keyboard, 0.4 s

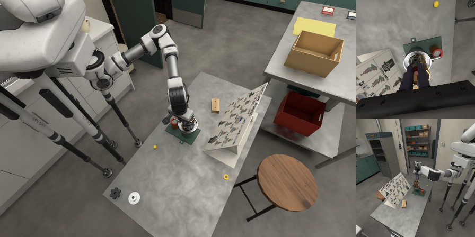R -11 716 448, 7 99 11, -84 0 53, 12. Base. Camera 928, -4 84 54, 100 5 0

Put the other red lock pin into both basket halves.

> d1 f10 w1 x6
